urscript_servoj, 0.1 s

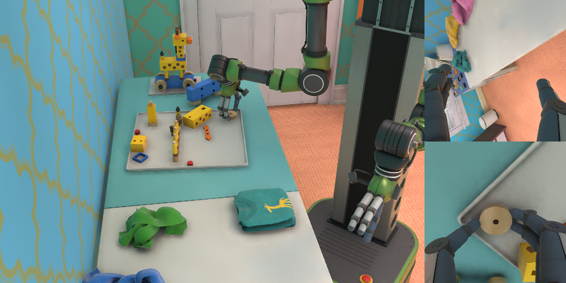R joints 70 -11 107 -39 -106 -80, 117 -516 24, 0 -1 -100, 100 3 0, 44, tips 0 -31 146, 12 31 147, -12 30 147. L joints 0 6 111 0 -109 0, 600 221 178, 75 0 -66, -66 0 -75, 126, tips 0 75 145, 12 -74 147, -12 -74 147. Torso joints 622. Base. Camera 1478 479 1029, -65 -52 -56, -61 79 -4
servoj([1.2227, -0.1926, 1.8712, -0.6855, -1.8507, -1.3890]) # right
rq_move(165) # right
set_thumb([0.000, -0.031, 0.146]) # right
set_index([0.012, 0.031, 0.147]) # right
set_middle([-0.012, 0.030, 0.147]) # right
servoj([0.0022, 0.1053, 1.9449, 0.0002, -1.9019, -0.0031]) # left
rq_move(0) # left
set_thumb([0.000, 0.075, 0.145]) # left
set_index([0.012, -0.074, 0.147]) # left
set_middle([-0.012, -0.074, 0.147]) # left
set_torso([0.622])
set_base([0.000, 0.000, 0.0000])

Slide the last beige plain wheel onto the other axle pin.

servoj([1.2210, -0.1936, 1.8707, -0.6853, -1.8505, -1.3871]) # right
rq_move(199) # right
set_thumb([0.000, -0.020, 0.143]) # right
set_index([0.012, 0.023, 0.145]) # right
set_middle([-0.012, 0.022, 0.145]) # right
